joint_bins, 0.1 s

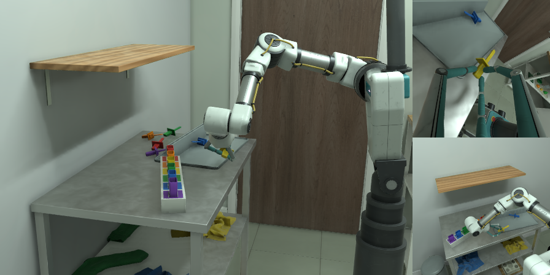R joints 115 -9 -125 88 107 -108 -105, 553 -53 63, 3 -80 -59, -99 -13 12, 19, tips 0 -18 199, 10 6 198, -16 10 200. Torso joints 260. Base. Camera 292 1532 567, 20 -94 -27, -98 -21 1

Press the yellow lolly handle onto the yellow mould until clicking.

131 129 130 129 128 128 129 6 128 128 128 128 128 128 128 128 128 128 128 128 128
